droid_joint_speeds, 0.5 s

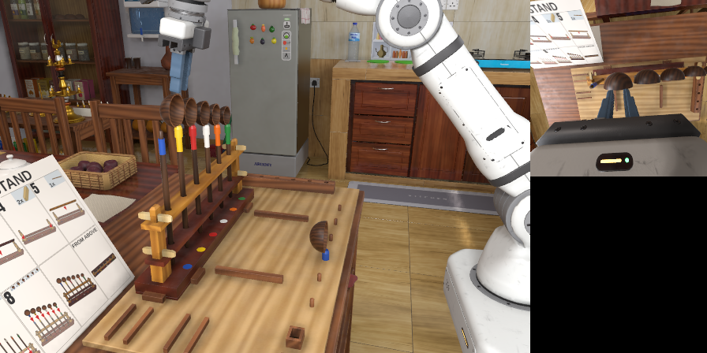R joints 2 32 48 -1 87 3, 713 -31 397, 21 -2 -98, -9 -100 0, 17. Torso joints 432. Base. Camera 393 785 542, 17 -92 -36, -98 -18 -1

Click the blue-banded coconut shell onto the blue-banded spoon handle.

[-0.02, -0.47, 1.08, -0.16, -0.61, 0.06, 0.29, 0.001, 0.000, 0.000, 0.000]
